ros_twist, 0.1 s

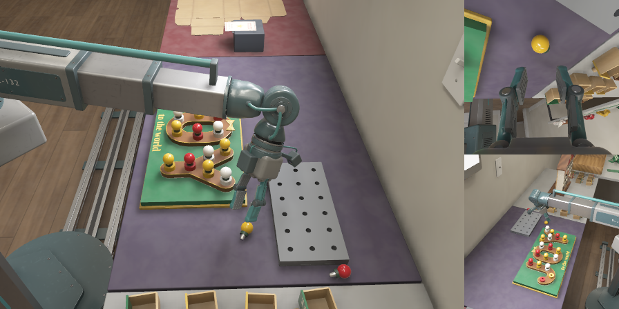R 326 -584 831, -49 -5 -87, -21 -96 17, 39. Base. Camera -62 -899 1457, 54 49 -69, 67 -74 0

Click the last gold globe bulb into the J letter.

twist: {linear: {x: 0.031, y: -0.014, z: -0.009}, angular: {x: 0.27, y: 0.51, z: 0.77}}
gripper: {position: 0.039}
cmd_vel: {linear: {x: 0.000, y: 0.000}, angular: {z: 0.00}}
